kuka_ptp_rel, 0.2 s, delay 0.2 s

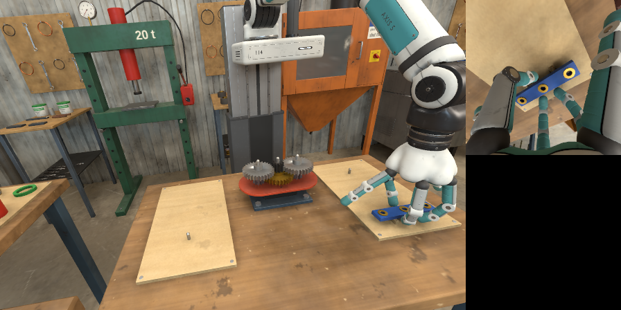R joints -7 75 61 0 44 11, 718 82 20, 0 0 -100, 100 -7 0, 40, tips 0 -28 147, 113 -36 129, 16 23 147, -17 23 147, -113 -36 129. Torso joints 886. Base. Camera 1002 -324 350, -89 15 -43, 21 97 -8

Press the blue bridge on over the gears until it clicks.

GRIP(31.6)
SET_thumb({thumb_x 0.0, thumb_y 6.2, thumb_z -0.1})
SET_middle({middle_x -3.1, middle_y -5.6, middle_z 0.0})
SET_ring({ring_x 4.1, ring_y -4.9, ring_z 0.5})
